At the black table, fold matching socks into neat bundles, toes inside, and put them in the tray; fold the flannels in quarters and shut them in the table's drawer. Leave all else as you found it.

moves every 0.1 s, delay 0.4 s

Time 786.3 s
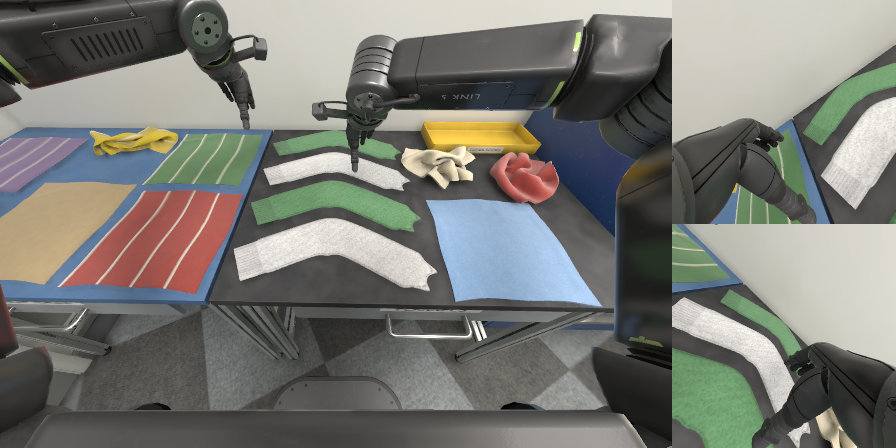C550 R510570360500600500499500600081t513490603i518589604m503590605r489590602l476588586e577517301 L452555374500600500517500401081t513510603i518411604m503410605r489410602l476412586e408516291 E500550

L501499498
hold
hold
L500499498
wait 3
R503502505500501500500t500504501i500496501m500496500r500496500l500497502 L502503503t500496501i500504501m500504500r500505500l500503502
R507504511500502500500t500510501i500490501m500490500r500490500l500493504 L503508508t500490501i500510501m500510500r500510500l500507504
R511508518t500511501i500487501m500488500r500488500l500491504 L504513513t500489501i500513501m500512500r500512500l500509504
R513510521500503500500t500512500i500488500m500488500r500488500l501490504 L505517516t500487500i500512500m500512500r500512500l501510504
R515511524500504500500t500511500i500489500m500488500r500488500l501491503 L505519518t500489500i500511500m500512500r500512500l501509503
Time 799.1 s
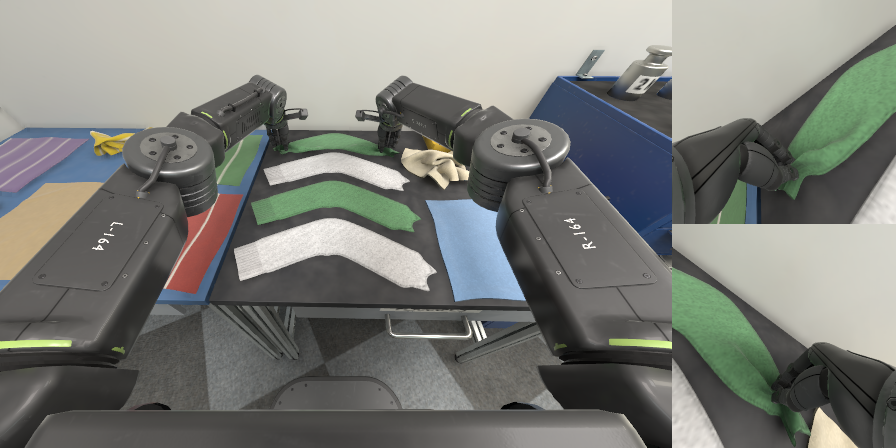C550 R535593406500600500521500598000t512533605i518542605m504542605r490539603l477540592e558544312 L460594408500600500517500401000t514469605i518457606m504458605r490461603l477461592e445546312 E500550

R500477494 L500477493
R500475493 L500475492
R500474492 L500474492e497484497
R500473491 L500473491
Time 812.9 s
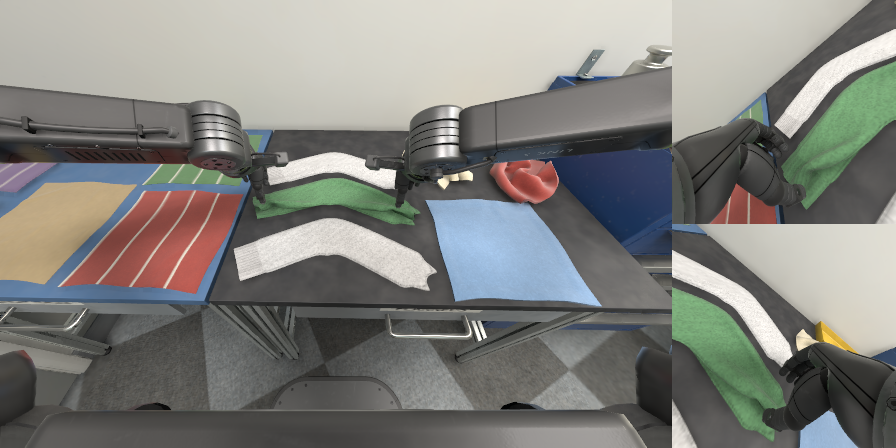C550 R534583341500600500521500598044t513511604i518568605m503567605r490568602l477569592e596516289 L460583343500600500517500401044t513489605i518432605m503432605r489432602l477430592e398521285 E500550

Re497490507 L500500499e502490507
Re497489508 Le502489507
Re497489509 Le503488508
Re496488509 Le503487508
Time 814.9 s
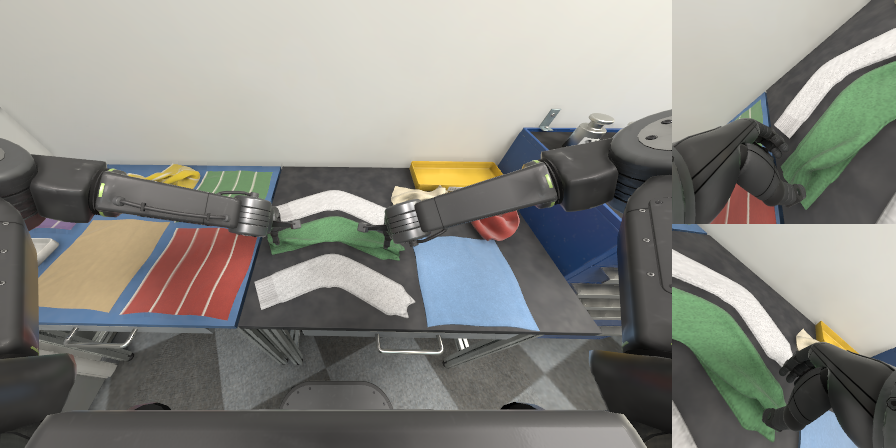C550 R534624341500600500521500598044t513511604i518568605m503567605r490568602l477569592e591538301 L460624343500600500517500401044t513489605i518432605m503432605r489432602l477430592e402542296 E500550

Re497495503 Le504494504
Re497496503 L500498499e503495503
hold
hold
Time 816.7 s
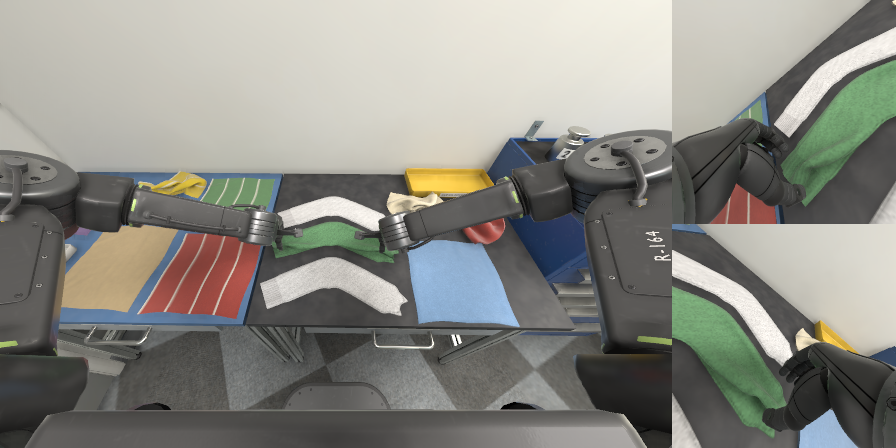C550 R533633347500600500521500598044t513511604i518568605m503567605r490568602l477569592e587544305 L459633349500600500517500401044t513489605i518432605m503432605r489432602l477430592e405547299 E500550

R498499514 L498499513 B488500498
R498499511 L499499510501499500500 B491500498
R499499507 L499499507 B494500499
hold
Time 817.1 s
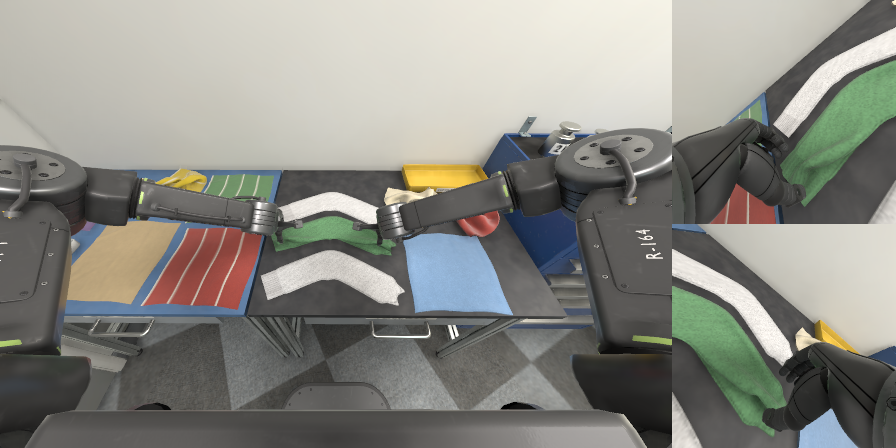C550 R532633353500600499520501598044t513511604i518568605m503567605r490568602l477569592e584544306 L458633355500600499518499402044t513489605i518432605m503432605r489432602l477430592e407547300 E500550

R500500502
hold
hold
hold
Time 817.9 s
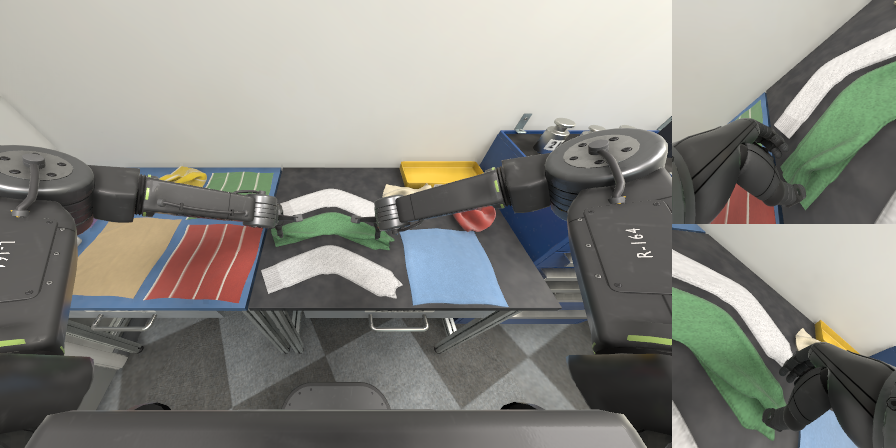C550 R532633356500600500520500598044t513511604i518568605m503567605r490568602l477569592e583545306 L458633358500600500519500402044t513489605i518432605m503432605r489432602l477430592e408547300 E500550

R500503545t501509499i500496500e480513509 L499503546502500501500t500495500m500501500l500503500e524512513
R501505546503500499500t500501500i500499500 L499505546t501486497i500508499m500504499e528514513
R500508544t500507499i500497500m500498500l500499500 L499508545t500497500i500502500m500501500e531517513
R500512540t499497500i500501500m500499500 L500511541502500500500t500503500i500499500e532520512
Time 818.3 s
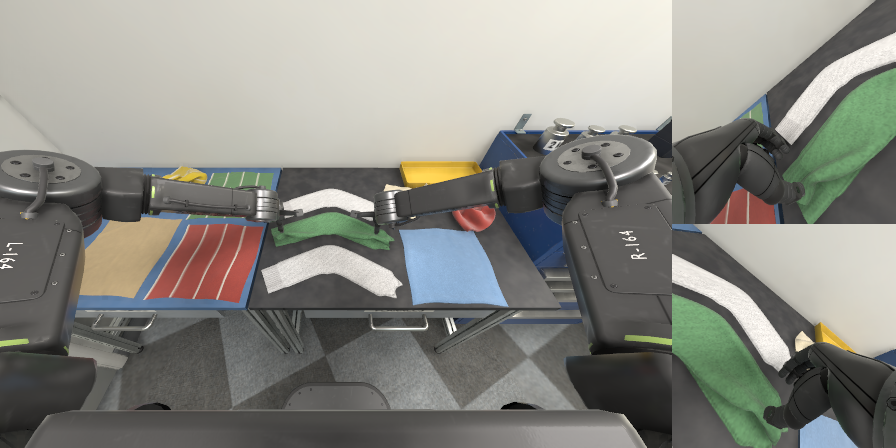C550 R532633366500600500520500598035t513516604i518563605m503563605r490563602l477565592e581548307 L457633367500600500519500402035t513485605i518437605m503437605r489437602l477434592e411550302 E500550

R500517534 L500516535e532523510
R500519527i500501500 L500519527
R500515517 L500515517
hold
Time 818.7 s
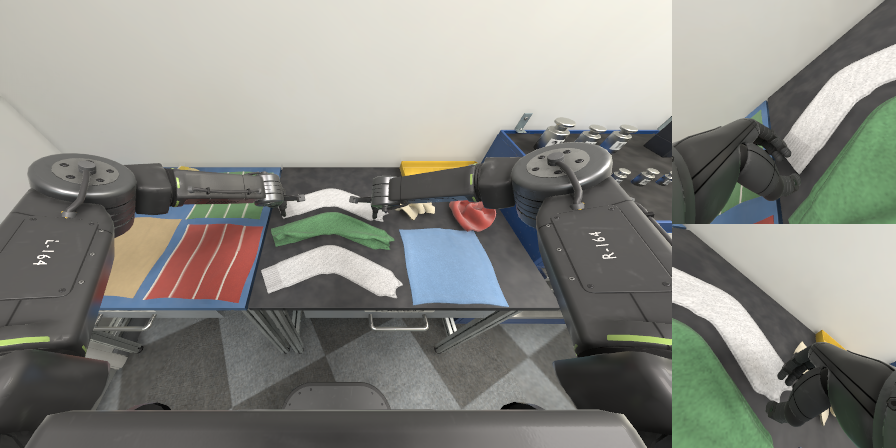C550 R532635379501600501520498598027t513521604i518560605m503561605r490562602l477564592e573553310 L457635381500600501519501402024t513477604i518442605m504439605r489438602l477436592e420555306 E500550

hold
hold
hold
R500502499 L500502499
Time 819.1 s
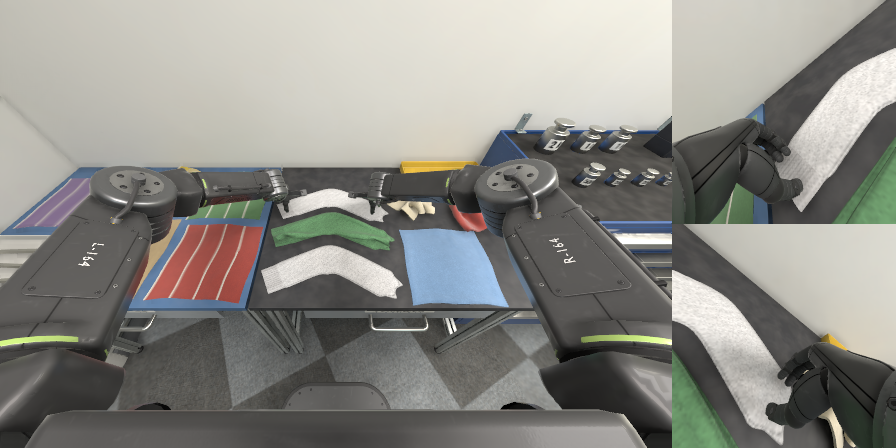C550 R532641388501600502520498598031t512517604i518561605m503561605r490562602l477564592e566560311 L456641389500600502519502402031t513483604i518439605m503439605r489438602l477436592e427561308 E500550

R500505499 L500505499
R500508499 L500508499
R500508498 L501509499
R500508498 L501508499
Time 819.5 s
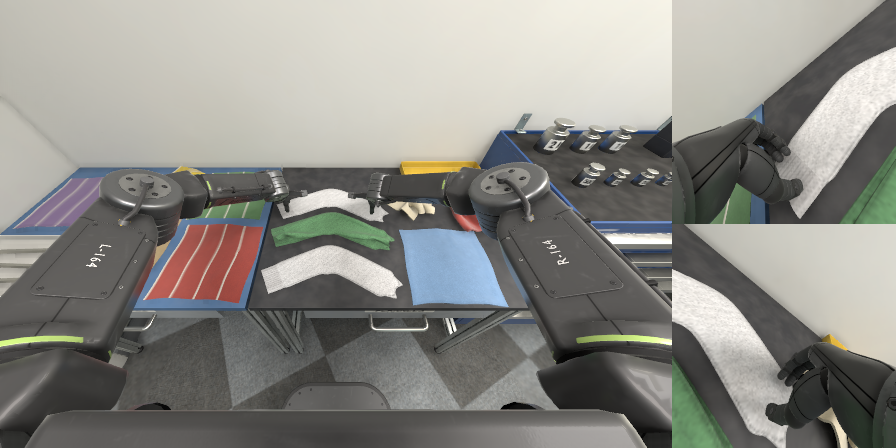C550 R532641388501600503520497598031t512517604i518561605m503561605r490562602l477564592e566560311 L456641390500600502519502402031t513483604i518439605m503439605r489438602l477436592e427561308 E500550

R500507498 L500507498
R500505499
hold
Rt500500501
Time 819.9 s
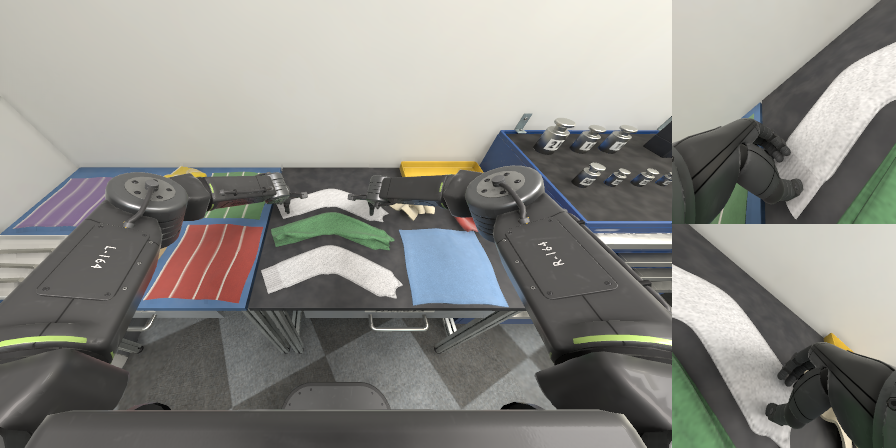C550 R532644388501600502520497598031t512517604i518561605m503561605r490562602l477564592e565562311 L457644390500600502519502402031t513483604i518439605m503439605r489438602l477436592e428564308 E500550

Lm500499500
Rt501499501m501501500 Lt499501501
Lt499502501
Rt501505500i500496500m500496500r500495500l500495500 Lt499496500i500505500m500505500r500505500l500504500
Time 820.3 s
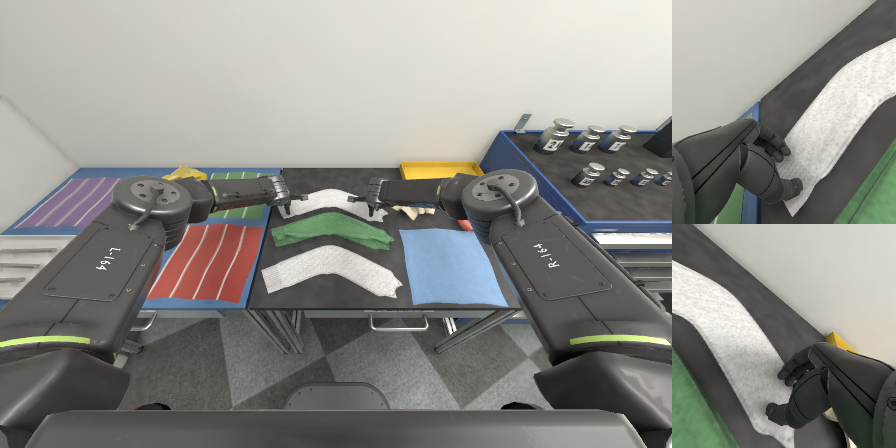C550 R531645389501600503520497598031t512518604i518561605m503561605r490562602l477564592e565563311 L457645390500600503519503402030t513482604i518439605m503439605r489438602l477436592e428564309 E500550

hold
Ri500496500r500495500l500495500 Lt500495500i500505500r500505500l500504500
R501503499t501505500i500496500m500496500r500495500l500495500 Lt500496500i500505500m500505500r500505500l500505500
Rt500505500i500496500m500496500r500495500l500495500 Lt500496500i500505500m500505500r500505500l500505500
Ri500496500m500496500r500495500l500495500 L500503500t500496500i500505500m500505500r500505500l500505500
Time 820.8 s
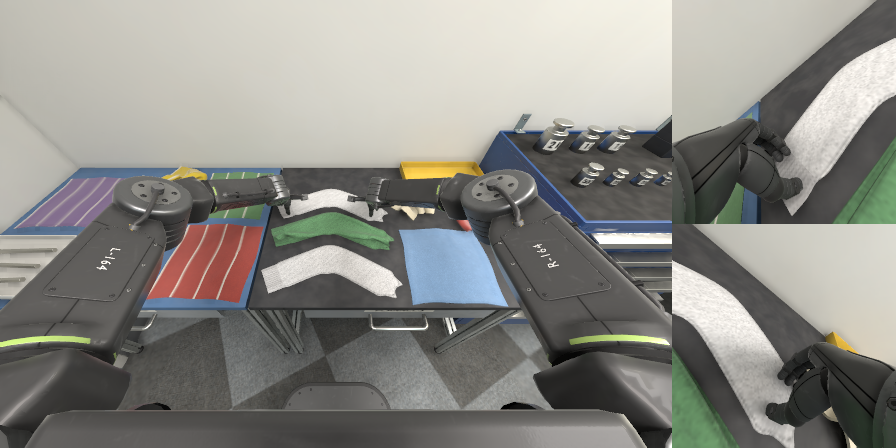C550 R531645389501600502520498598027t512519605i518559605m503559605r490559602l477560592e564563311 L457645390500600502519502402026t513480604i518442605m504442605r489441602l477439592e428564309 E500550

Rt500505500i500496500m500495500r500495500l500494500 Lt500496500i500505500m500505500r500505500l500505500
Rt500505500i500495500m500496500r500495500l500494500 Lt500496500i500505500m500505500r500505500l500505500
Rt501505500i500495500m500495500r500495500l500494500 Lt500496500i500506500m500505500r500505500l500506500
Rt501505500i500495500m500495500r500495500l500494500 Lt500495500i500506500m500505500r500505500l500506500
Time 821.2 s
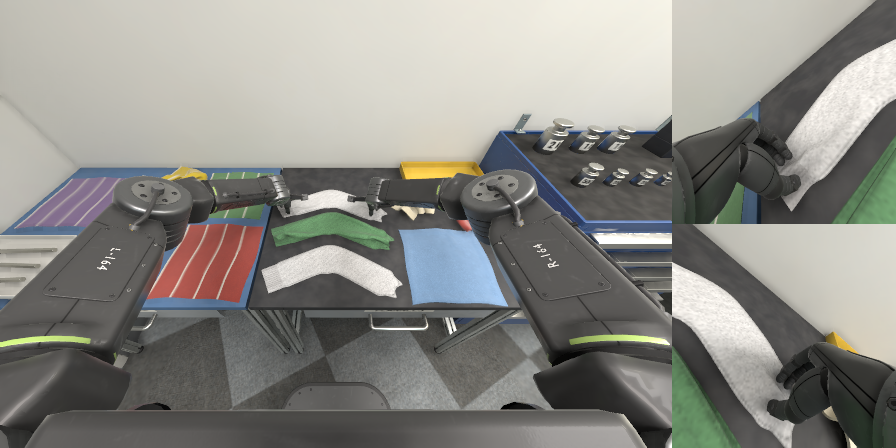C550 R531645389501600502520498598018t512523605i518554605m503554605r490553602l477554592e565563312 L457645391500600502519502402016t512476604i518447605m504447605r489447602l477445592e429564309 E500550

Rt501505500i500495500m500495500r500495500l500494500 Lt500495500i500506500m500505500r500505500l500506500
Rt500505500i500495500m500495500r500494500l501494500 Lt500495500i500506499m500505500r500505500l500506500
Rt500506500i500494500m500495500r500494500l501495500 Lt500494500i500507498m500505500r500505500l500506500
Rt500506499i500494499m500495500r500494500 Lm500505500r500505500l500505500
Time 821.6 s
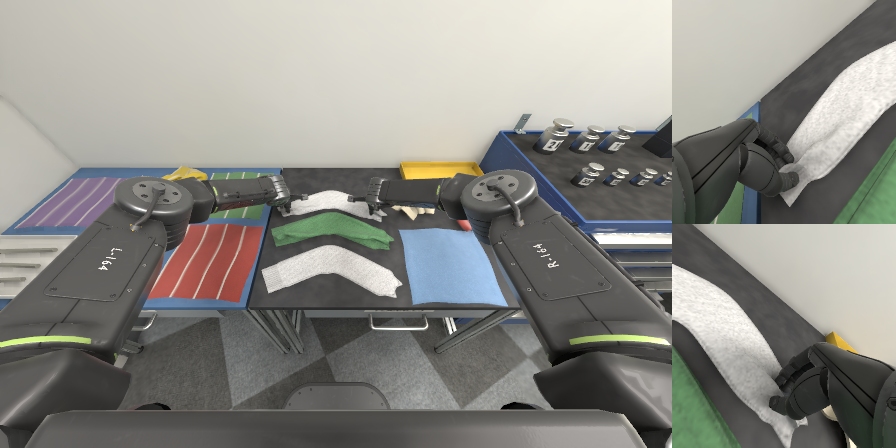C550 R531645389501600503520497598010t512527605i518550605m503549605r490548602l476548592e565563312 L457645391500600503519503402008t512473604i518453606m504453605r489452602l477450592e429565309 E500550

Rt500507500i500493499m500495500 Lt501497499i500502499m500502499r500504500
Rt500503500i500494498m500495500 Lt502480493i498511496m500506497
Rt502519493i499489496m501495498 Lt505466482i497519491m501510494
Rt505535482i497481491m501490494 Lt507458473i497525487m501513493
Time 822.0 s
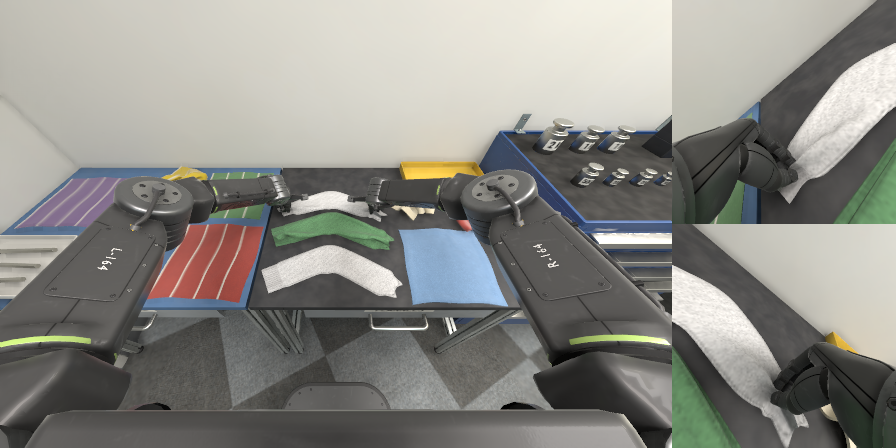C550 R531645389501600503520497598000t512532605i518545606m503544605r490541603l477541592e565563312 L457645391500600503519503402001t512470605i518457606m503457606r489458602l476458592e429565309 E500550

Rt507546471i496476486m502487492 Li497525486
Lt507458473
hold
Rt507542472 Lm500513493
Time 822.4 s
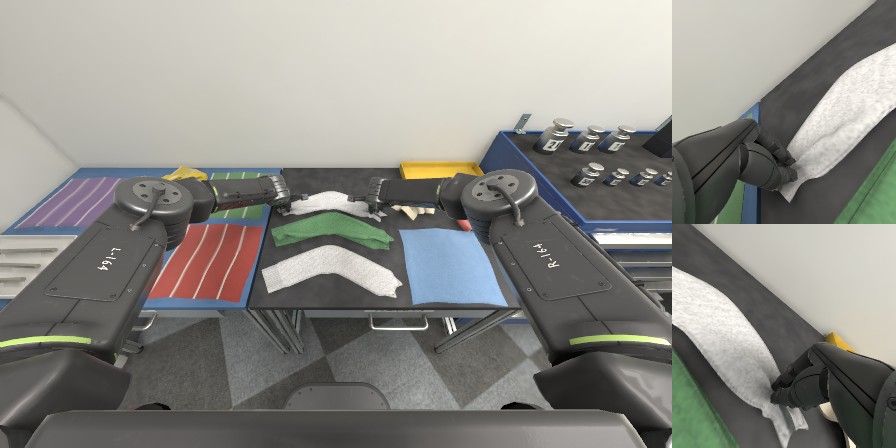C550 R531645389501600503520497598000t512533606i519541605m503541606r490538603l477540592e565563312 L457645391500600503519503402000t512469605i518457606m504458606r489461603l476460592e429565309 E500550

hold
hold
R501497499 L500497499
R501491499 L500491499
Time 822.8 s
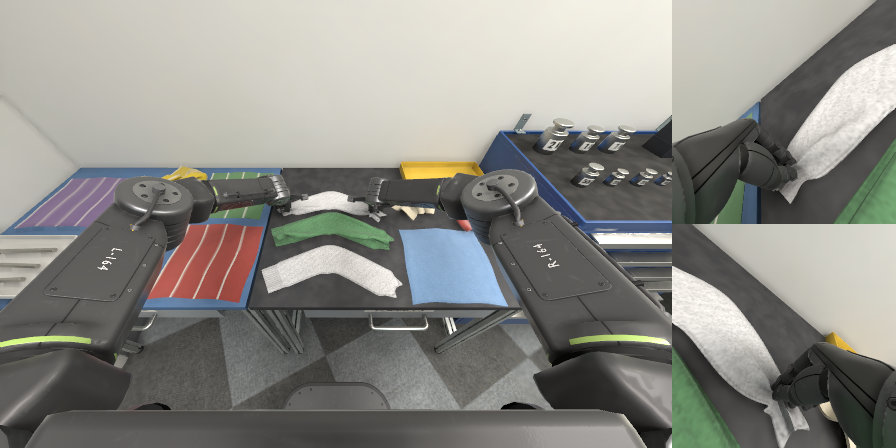C550 R531645389501600503520497598000t512536605i518541605m502540605r490538603l477540592e565563312 L457645391500600503519503402000t512469605i518458606m504458606r489461602l476460592e429565309 E500550

R501485499 L500484499
R500479498 L500478498
R500475497 L500474496t507458473m500513492
R500473496 L500473496e494482500
R500472496 L500473496
R500472496 L500472496
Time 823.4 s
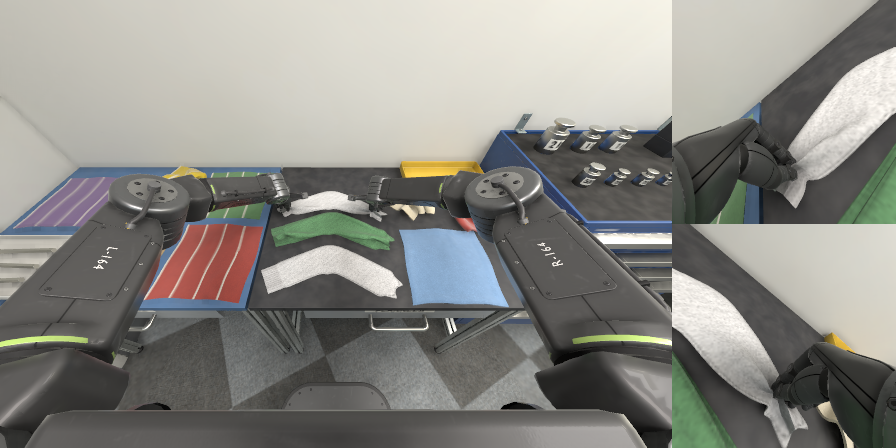C550 R532642388501600503520497598000t512538605i518541605m502541606r490538603l477540592e566560310 L457642390500600502519502402000t512469605i518458606m504458606r489461602l476460592e427562308 E500550

R501470496 L500470495
R501469494 L500469494
R500466491 L500466491
R500464487 L500464487e487476494
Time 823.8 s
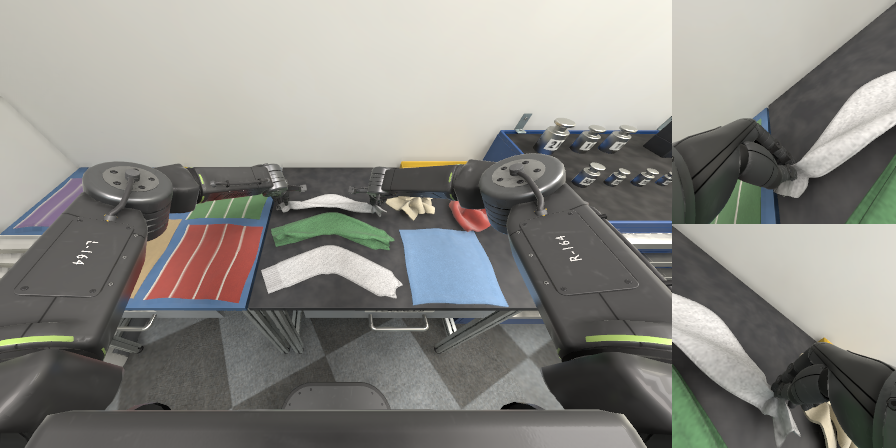C550 R531633387501600503520497598000t511539604i518541605m502541606r490538603l477540592e569554311 L457633389500600503519503402000t512469605i518457606m504459606r489462602l476460592e424555308 E500550

R500464483t508538474 L500464483e486474493
R501467480m503485491 L500467480
R501476477t508534476 L500475477
R501484476 L500484475
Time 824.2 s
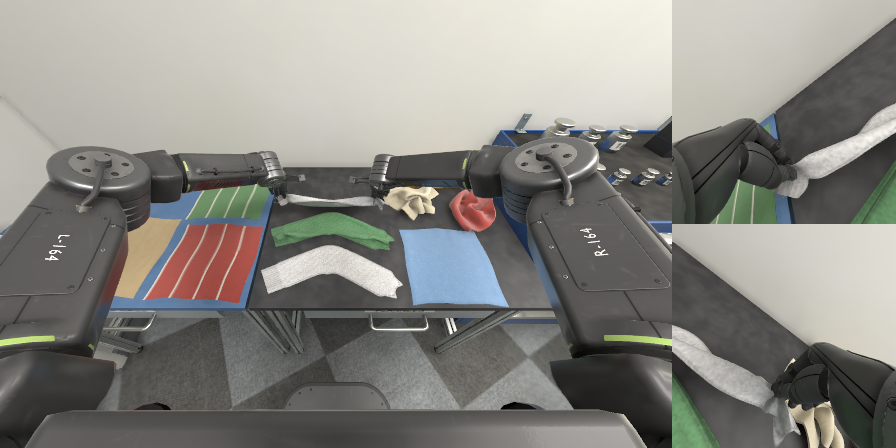C550 R532622385501600503520497598000t511541604i518540605m502543607r490538603l477540592e573547309 L457622387500600503519503402000t512469605i518457606m504459606r489462602l476460592e419549306 E500550

R500492472 L501492472
R500496470 L500496470
R500499466 L500499467
R501499465 L500499465e485494490
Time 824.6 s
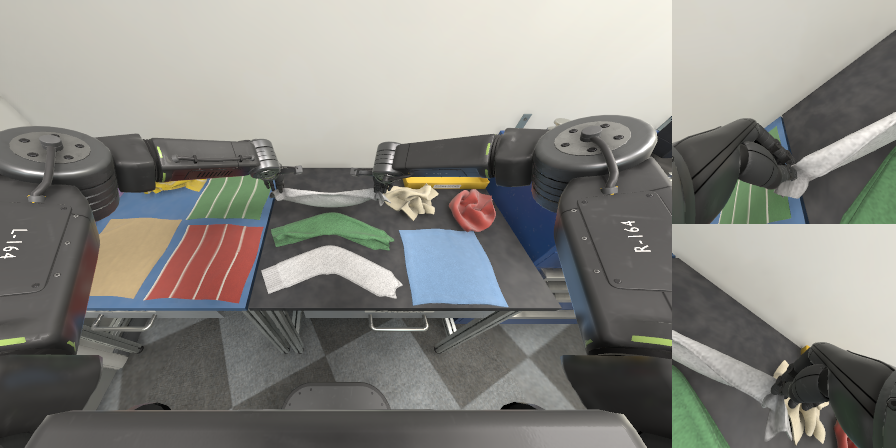C550 R532614379501600503520497598000t511543603i518538604m502544607r490538603l477540592e579540307 L457614381500600503519503402000t512468605i518457606m504459606r489462602l476460592e414542303 E500550

R501500465 L501500465e487494491
R501500466 L501500466
R500501470 L501501469
R500502473 L500502473
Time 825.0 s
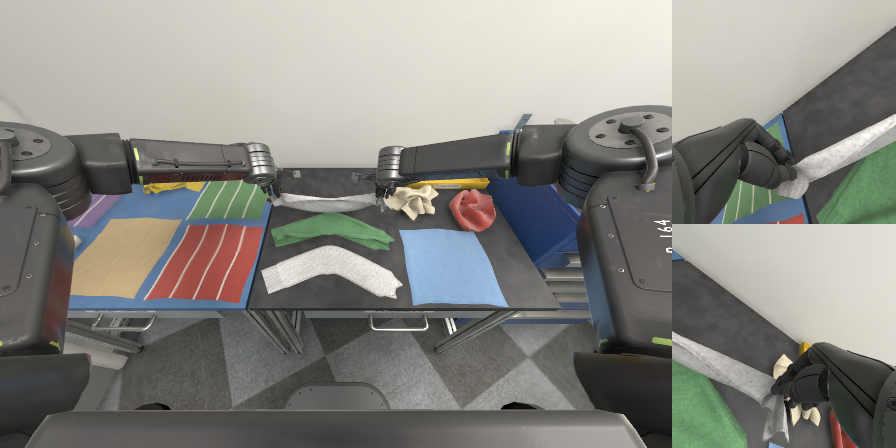C550 R532613370501600503520497598000t511543603i518538604m502544607r490538603l477540592e584537305 L457613372500600503519503402000t512468605i518457606m504459606r489462602l476460592e408540300 E500550

R500506477 L500506477
R501509479 L500509480
R500512482 L500512482
R501513485 L500513484
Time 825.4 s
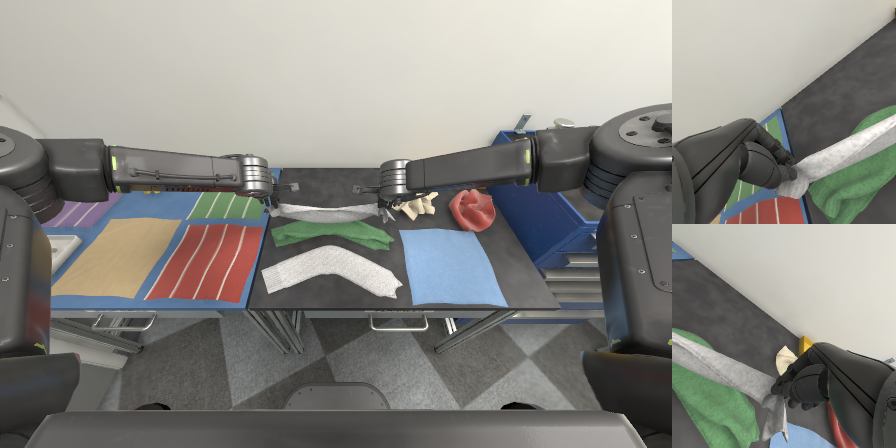C550 R532613360501600503520497598000t511543603i518538604m502544607r490538603l477540592e588536303 L457613362500600503519503402000t512468605i518457606m504459606r489462602l476460592e404539297 E500550

R500509489 L500509489
R500505494
hold
hold
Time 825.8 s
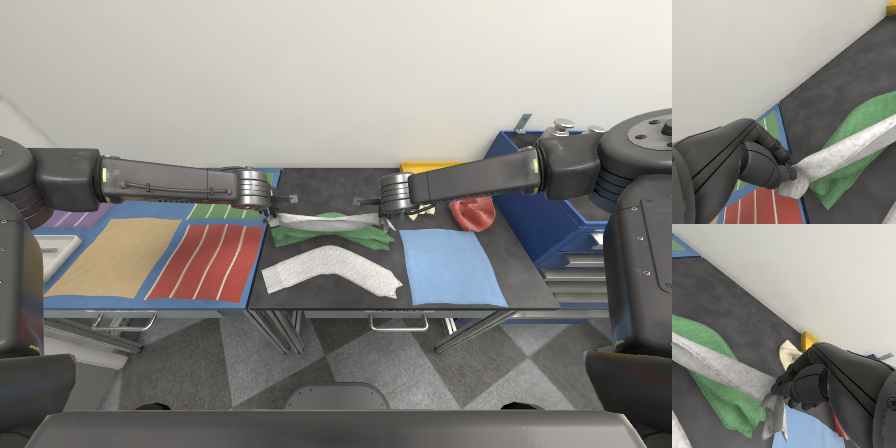C550 R532616354501600503520497598000t511543603i518538604m502544607r490538603l477540592e589538302 L457616356500600503519503402000t512468605i518457606m504459606r489462602l476460592e402540296 E500550

hold
hold
hold
hold
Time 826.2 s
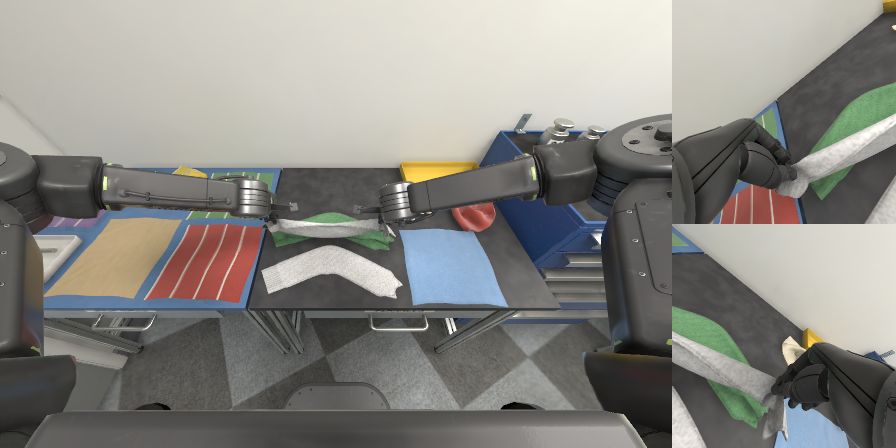C550 R532618352501600503520497598000t511543603i518538604m502544607r490538603l477540592e589538302 L457618354500600502519503402000t512468605i518457606m504459606r489462602l476460592e401541296 E500550

hold
R500504498 L500504498
R500509497 L500509498e504502503
R500513496e496506503 L500513496
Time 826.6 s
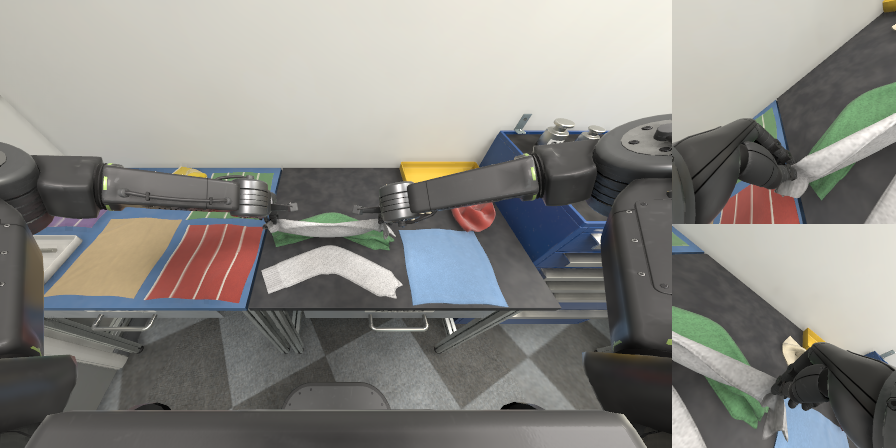C550 R532618352501600503520497598000t511543603i518538604m502544607r490538603l477540592e589538302 L457618354500600502519502402000t512468605i518457606m504459606r489462602l476460592e401541296 E500550

R501514495 L501514495
R501513492 L501513492
R500513488 L500513488
R500512484 L500512484
R500512480 L500512480
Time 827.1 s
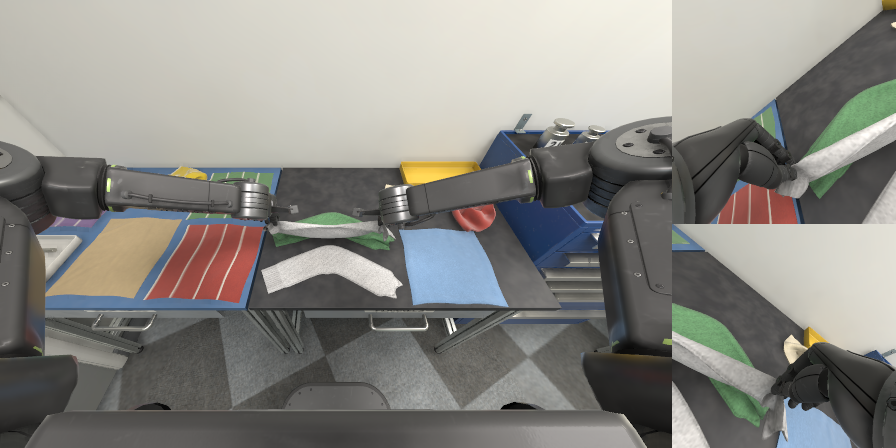C550 R532621351501600503520497598000t511543603i518538604m502544607r490538603l477540592e589540303 L457621353500600502519502402000t512468605i518457606m504459606r489462602l476460592e402542296 E500550

R501512478 L500512478
R501512476 L500512476
R501513476 L501513476
R500513476 L500513476
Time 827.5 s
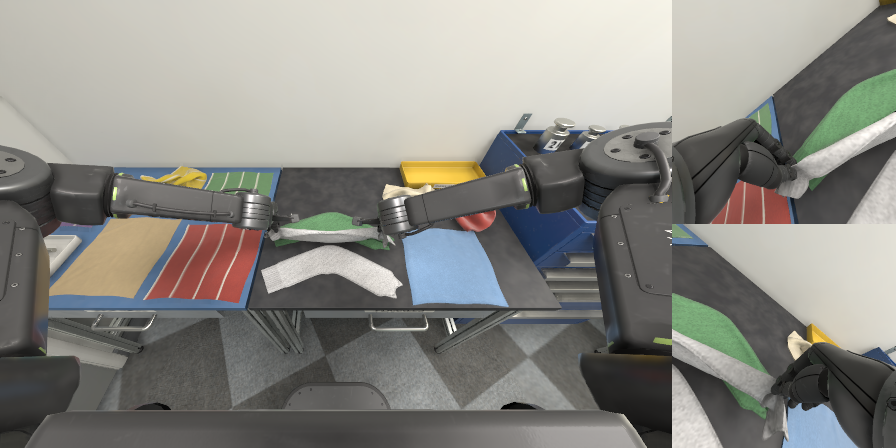C550 R532625348501600503520497598000t511543603i518538604m502544607r490538603l477540592e589542303 L457625350500600502519502402000t512468605i518457606m504459606r489462602l476460592e401545296 E500550

R500514477 L500514477e498508499
R500514477 L500514477
R500513478 L501513477
R501514477 L501513477
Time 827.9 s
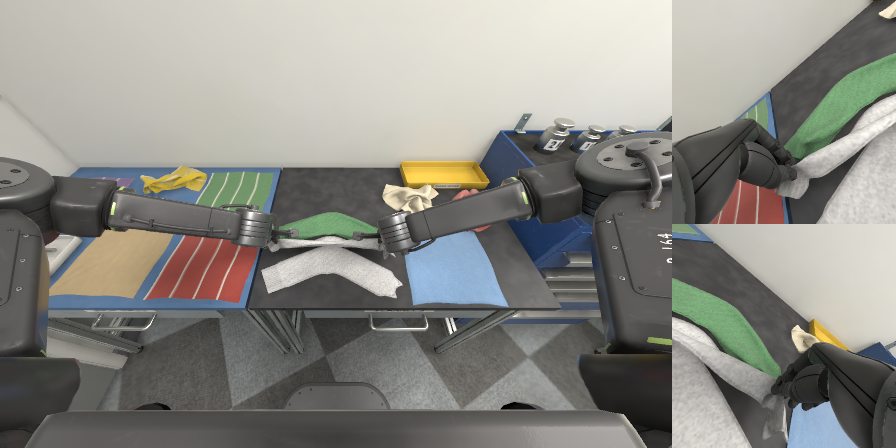C550 R532629340501600503520497598000t511543603i518538604m502544607r490538603l477540592e590545303 L457629342500600503519503402000t512468605i518457606m504459606r489462602l476460592e400548295 E500550

R501514478 L500513479
R501514480 L500514480
R500513482 L500514481
R500513483 L500513482
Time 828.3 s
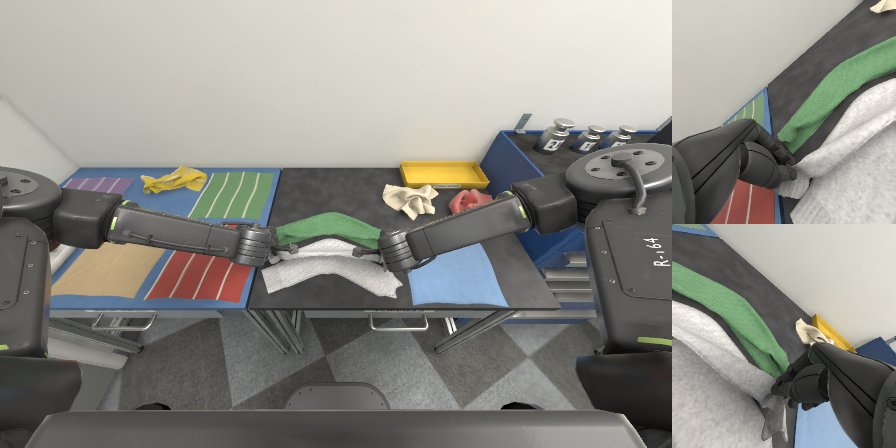C550 R532634333501600503520497598000t511543603i518538604m502544607r490538603l477540592e590549303 L457634335500600503519503402000t512468605i518457606m504459606r489462602l476460592e399551294 E500550

R500513484 L500513484e502509501
R500512485 L500512486e503506502
R500511487 L501511487e504508502
R500509489 L501509489e503508501
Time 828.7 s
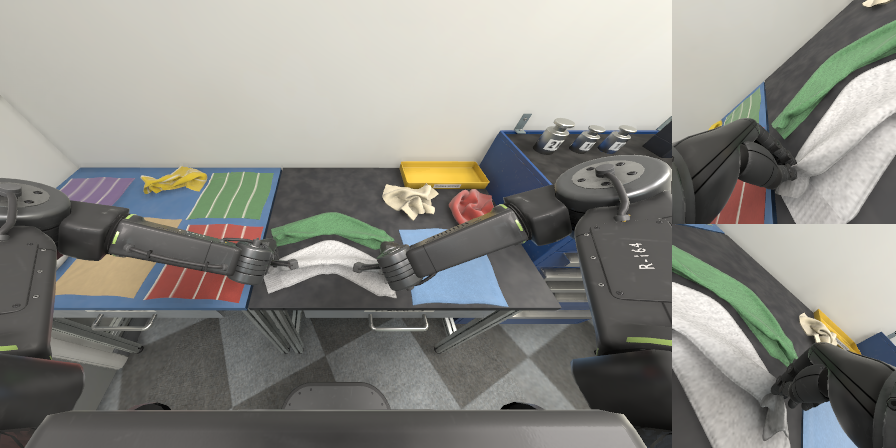C550 R532639327501600503520497598000t511543603i518538604m502544607r490538603l477540592e590553303 L457639328500600503519503402000t512468605i518457606m504459606r489462602l476460592e398555294 E500550

R500507492
R500503495 L500503495
hold
hold
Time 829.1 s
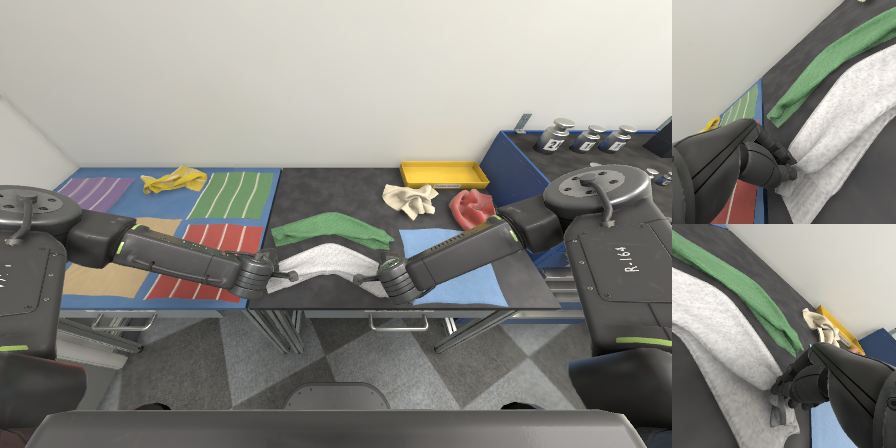C550 R532643322501600503520497598000t511543603i518538604m502544607r490538603l477540592e589556304 L457643324500600503519503402000t512468605i518457606m504459606r489462602l476460592e399557294 E500550

hold
hold
hold
L500500500
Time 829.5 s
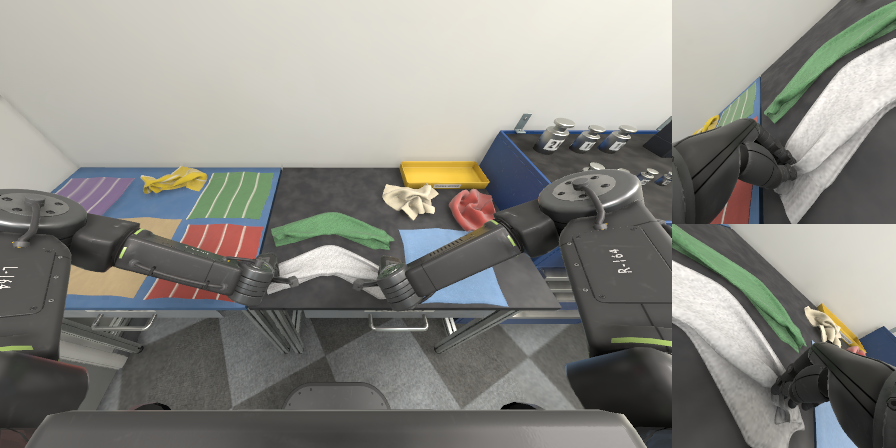C550 R532643321501600503520497598000t511543603i518538604m502544607r490538603l477540592e589557304 L457643323500600502519502402000t512468605i518457606m504459606r489462602l476460592e399558294 E500550

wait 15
R500502499 L500503499
R500504499 L500505499
hold
hold
R501503499
hold
hold
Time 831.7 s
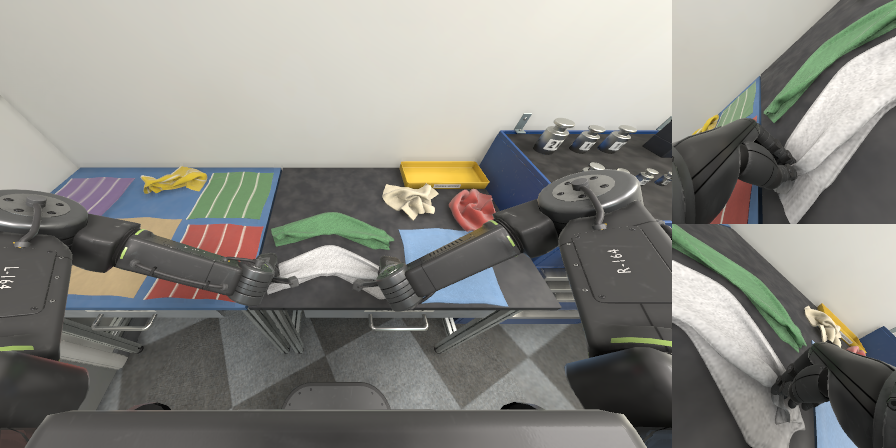C550 R532644322501600503520497598000t511543603i518538604m502544607r490538603l477540592e589558304 L457644324500600503519503402000t512468605i518457606m504459606r489462602l476460592e399559295 E500550

hold
Rt507529480i497483490m502487492r500503500l499502500 Lt506462477i497522489m500510494r500498500l500498500
R500503499501499500500t504508494i500499498m501500497r499509501l497511501 L500503499501500500500t503481491i499505497m499497498r500493500l498491501
Rt502481502i501517502m501515500r499519501l498521501 Lt501507499i499486500m499485500r499482501l499477501
Rt501473502i500524501m500517499r499525501l500521500 Lt500517500i499481500m499481500r499477500l500477500
Rt501467503i500524501m501516499r500518500 Lt501521500i499481499m500482500r500482500l502484499
Rt501475501i497522499m501516499r501510498l501508499 Li499481498m500482500r501489499l502493498
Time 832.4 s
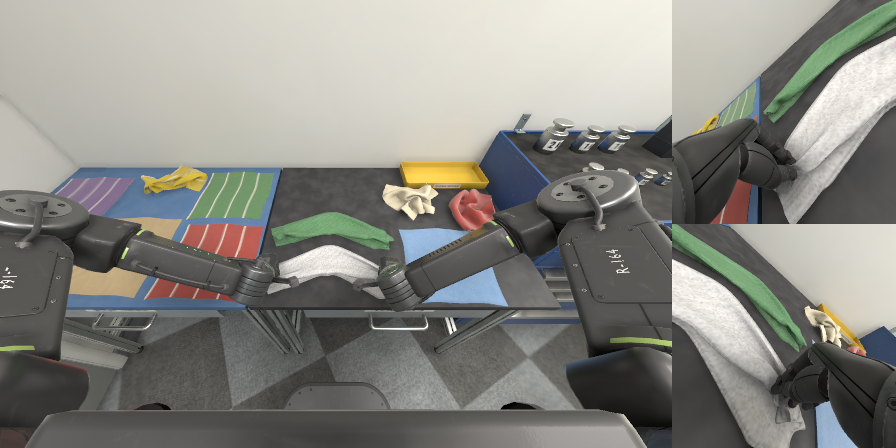C550 R532644322501600503520496598000t512544602i519540604m503546606r489543603l475546593e589558304 L457644324500600503519503402000t512468604i518456606m504456605r489458602l475455593e399559295 E500550

Rt500491500i497515499m501512499l501504499 Lt500506500i499486498m500485500
Rt500499500i497511499 Lt499500500i500490498m500489500
Lt500498501i500496500m500493501
Ri499502500 Lt500499500i501502501
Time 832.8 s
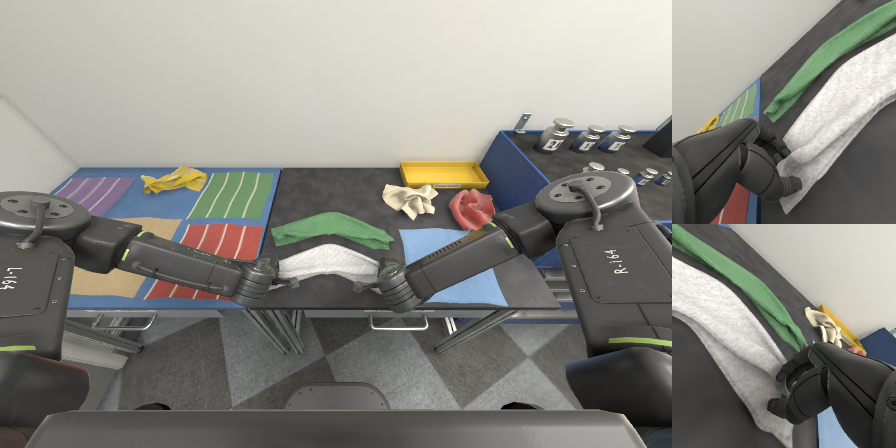C550 R532644322501600504519496598040t513513604i518565604m504565604r489564602l476565592e589558304 L457644324499600504519504402039t513487604i517435604m504436604r489436602l477435592e399559295 E500550

Rt500501500i500500501m500498500 Li501507502m499499502
Ri500498501m500497501 Lm499501502
Ri500497501m500495501 Li500506501m499502502
Ri500497500m500495501 Li500505500m500502501
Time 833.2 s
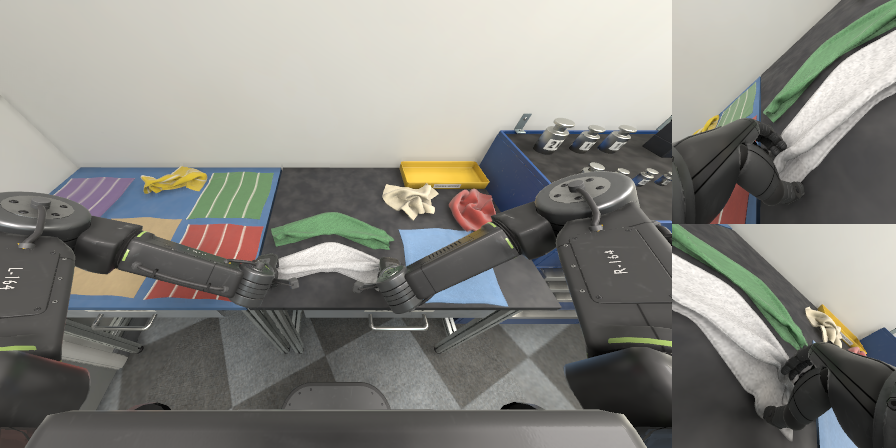C550 R532644321501600504519496598045t513514604i516571604m504571604r489565602l476566592e589558304 L457645324499600504519504402044t513486605i517428604m504429604r490435602l477434591e399559294 E500550

Ri501496500m500495500 Lm500503501
Rm500495500 Li500504500m500503501
Ri501497500 Lm500503500
Ri500498501m500496501 Lm500503500
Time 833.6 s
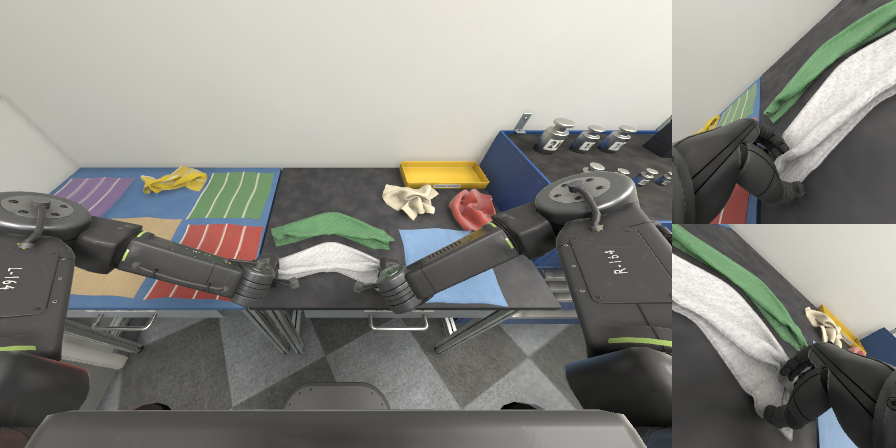C550 R532644322501600504519496598041t513514604i517568605m503568605r489565602l476566592e589558304 L457644324499600504519504402040t513486604i518435605m503432605r490435602l477434591e399559294 E500550

hold
Li500501500
hold
R500497500 L500498500499500500500i499500500
R500490503499501501500 L500491502i500499500
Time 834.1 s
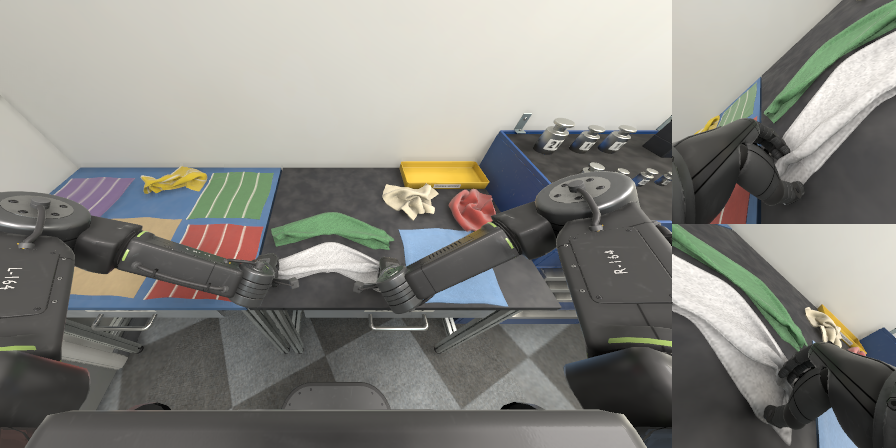C550 R532644322501600504519496598036t513514604i517563606m504563606r489565602l476566592e589558304 L457644324499600504519504402037t513486604i518438605m503436605r490435602l477434591e399559295 E500550

R500482506498501501500 L500483505498500500500m500501500
R500475509498500501500m500500499e505477499 L500475508498500499500m500501500e496480498
R500472510498500500500i500501499m500501499 L500472509498500499500i500499500m499500500
R500474509498500500500m500502499 L500473509498500500500m500499500
R501479507498500500500i500501500m500502500 L501479507498500500500m500499500
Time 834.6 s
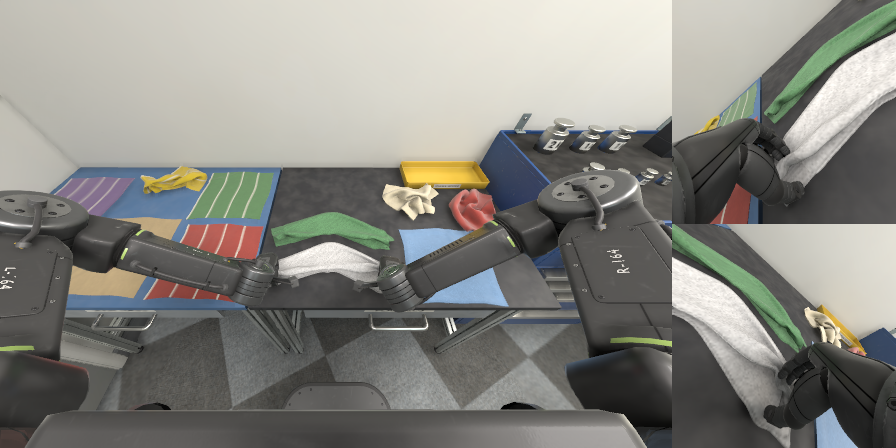C550 R532642322501600503520497598036t513514604i517563606m503562606r489565602l476566592e590556303 L457642324499600503519503402037t513486604i517437605m503436605r490435602l477434591e399558294 E500550

L501487504
R500494501
hold
hold
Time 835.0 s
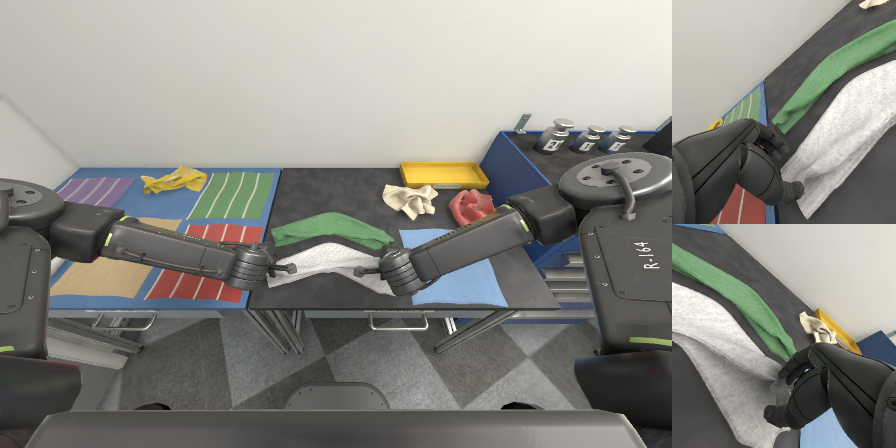C550 R532634326500600500520500598037t513514604i518564605m503564605r490565602l476566592e591549303 L457634328500600500519500402037t513486604i517436605m503436605r490435602l477434591e397551293 E500550

hold
hold
R501503496
R501506492
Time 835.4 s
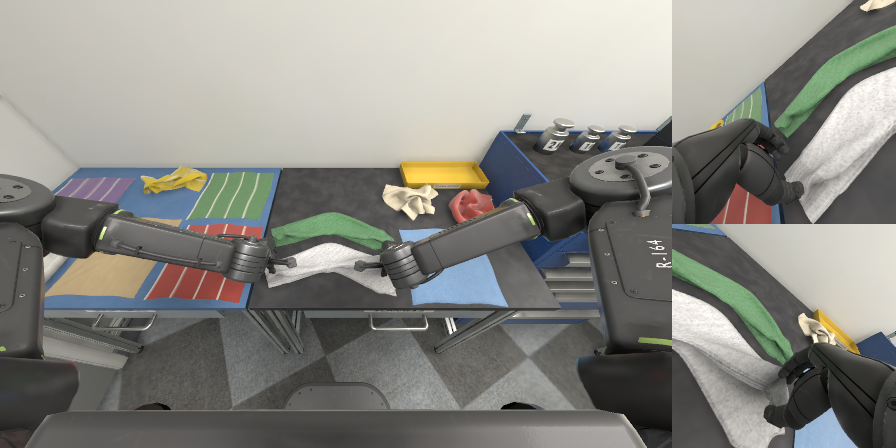C550 R532633326500600500519500598037t513514604i518564606m503564605r490565602l476566592e591548303 L457633328500600500519500402037t513486604i517436605m503436605r490435602l477434591e397551293 E500550

R501510487
R501512485
R502514483
R502514483
R502513484
R501511486
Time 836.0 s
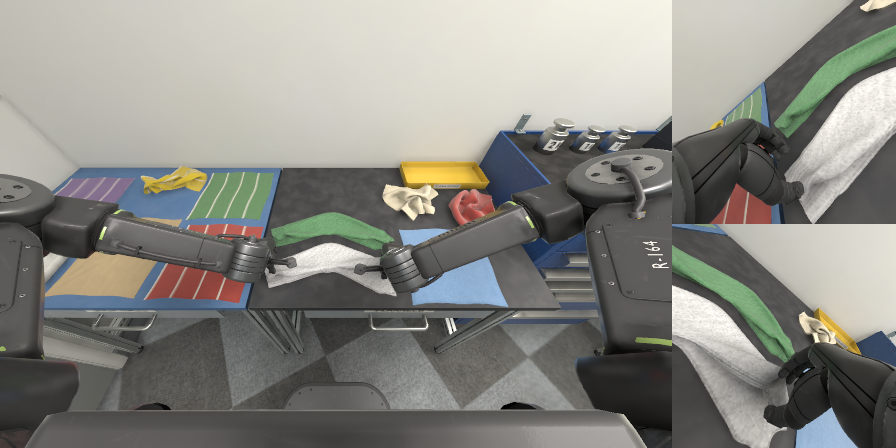C550 R532635323500600500519500598037t513514604i518564606m503564605r490565602l476566592e591550303 L457633328500600500519500402037t513486604i517436605m503436605r490435602l477434591e397551293 E500550

R501507491
hold
hold
hold
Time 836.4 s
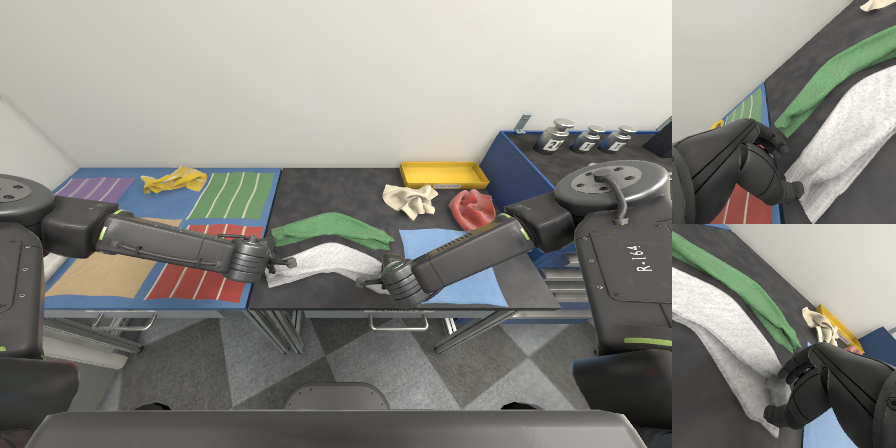C550 R533639319500600500519500598037t513514604i518564606m503564605r490565602l476566592e591554303 L457633328500600500519500402037t513486604i517436605m503436605r490435602l477434591e397551293 E500550

Ri500497500m500507500r500507500l501503500
Rm500516501r500517500l502508499
Rm500518501l502512498
Rm500518499r500511500l501511497
Rm500512499r500507500l500509497
